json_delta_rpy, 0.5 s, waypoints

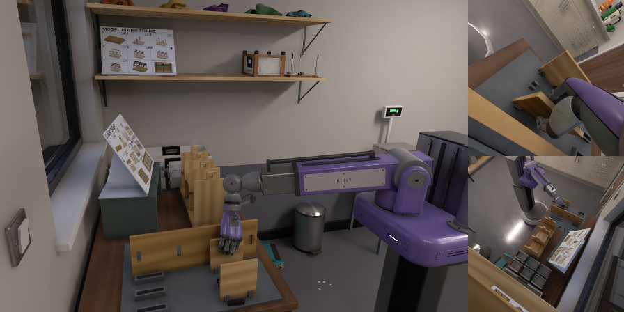R 600 -142 99, 17 -24 -95, 2 97 -24, 18, tips 15 31 122, 21 64 123, 4 64 123, -12 63 119, -28 65 108. Base. Camera 863 775 757, -27 -91 -31, -96 27 3

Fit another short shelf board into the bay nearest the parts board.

{"arm": {"position": {"x": -0.2, "y": 0.2, "z": -5.5}, "grip": 0.06, "thumb": {"thumb_x": 0.1, "thumb_y": 7.3, "thumb_z": 0.0}, "index": {"index_x": -0.1, "index_y": -3.6, "index_z": -0.7}, "middle": {"middle_x": 0.0, "middle_y": -7.5, "middle_z": 0.0}, "ring": {"ring_x": 0.0, "ring_y": -9.5, "ring_z": 0.1}, "little": {"little_x": 0.0, "little_y": -7.3, "little_z": 0.0}}, "base": {"forward": 0.0, "left": 0.1, "turn_left": 0.0}}
